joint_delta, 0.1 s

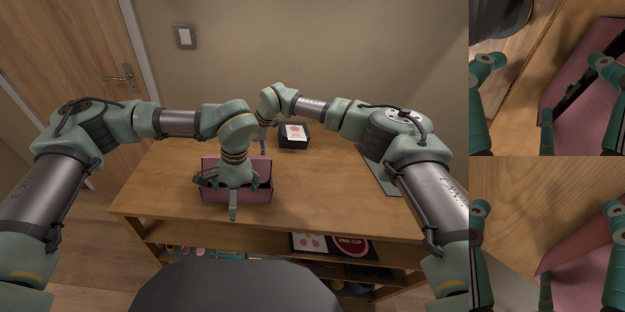R joints 92 17 -96 68 -104 73 26, 655 -27 81, 22 33 -92, -97 0 -23, 142, tips 0 -82 147, 70 40 147, -73 39 146. L joints 93 16 -89 109 -122 111 116, 415 7 99, -1 0 -100, 53 85 0, 110, tips 0 63 146, 55 -31 146, -54 -31 147. Torso joints 297. Base. Head 1 42. Camera 109 1 529, 74 1 -67, 2 -100 0

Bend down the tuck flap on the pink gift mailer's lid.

R501494489505487500510500t500500500i501503499m511505503 L514493491420513493432503t500501500i500499501m495502499 B500500500 E500500
